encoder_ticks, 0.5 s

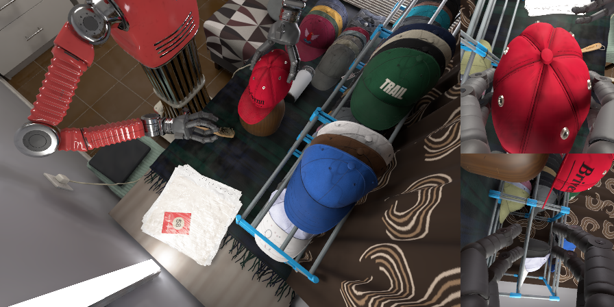R joints 47 75 -91 131 -80 -44 118, 457 -195 178, 84 53 6, -18 18 97, 39, tips 18 -28 147, 18 28 147, -18 28 147, -18 -28 147. L joints 115 43 -104 109 -71 51 -109, 525 54 289, 18 -54 -82, -98 -19 -9, 113, tips 19 69 146, 18 -60 148, -18 -66 147, -18 73 146. Torso joints 371. Camera 734 -422 902, -22 24 -94, 79 62 -3
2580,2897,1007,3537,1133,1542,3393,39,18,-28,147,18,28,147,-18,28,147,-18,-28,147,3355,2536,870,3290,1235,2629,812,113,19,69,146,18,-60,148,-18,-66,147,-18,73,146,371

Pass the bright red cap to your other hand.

2564,2863,995,3553,950,1562,3603,39,18,-28,146,18,28,147,-18,28,147,-18,-28,147,3290,2494,952,3141,1382,2798,458,87,19,35,148,17,-20,147,-19,-35,151,-19,38,152,371
